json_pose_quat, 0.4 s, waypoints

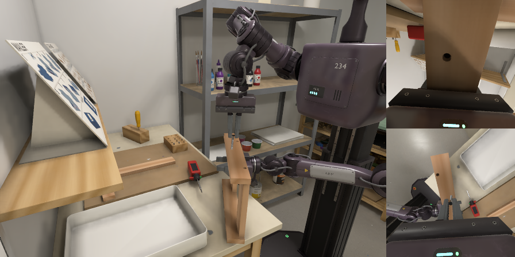R 504 -25 317, 0 0 -100, 82 -57 0, 8. L 461 -159 130, 86 -50 0, 50 86 0, 59. Base. Camera 890 482 574, -41 -84 -36, -90 44 -1
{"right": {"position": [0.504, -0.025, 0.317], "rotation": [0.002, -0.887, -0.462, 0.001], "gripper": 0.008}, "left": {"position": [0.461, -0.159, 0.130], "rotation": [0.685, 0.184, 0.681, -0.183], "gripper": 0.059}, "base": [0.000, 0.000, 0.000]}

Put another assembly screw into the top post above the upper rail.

{"right": {"position": [0.511, 0.042, 0.325], "rotation": [0.001, -0.867, -0.498, -0.001], "gripper": 0.000}, "left": {"position": [0.460, -0.158, 0.122], "rotation": [0.685, 0.197, 0.680, -0.172], "gripper": 0.049}}
